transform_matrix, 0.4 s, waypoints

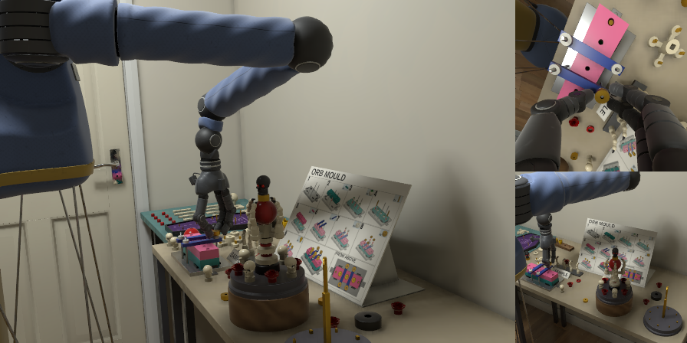R 512 56 102, 2 2 -100, 90 44 2, 23, tips 0 -24 176, 15 22 177, -15 22 178. Base. Camera 53 -1442 505, 37 92 -15, 92 -38 -5
matrix: -0.435 0.900 0.015 0.512 0.900 0.435 0.018 0.056 0.010 0.022 -1.000 0.102; gripper: 0.023; thumb: 0.000 -0.024 0.176; index: 0.015 0.022 0.177; middle: -0.015 0.022 0.178
base: 0.000 0.000 0.000

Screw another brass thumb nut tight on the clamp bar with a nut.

matrix: -0.438 0.899 0.015 0.512 0.899 0.438 0.018 0.054 0.010 0.022 -1.000 0.118; gripper: 0.030; thumb: 0.000 -0.027 0.177; index: 0.015 0.026 0.178; middle: -0.015 0.026 0.178
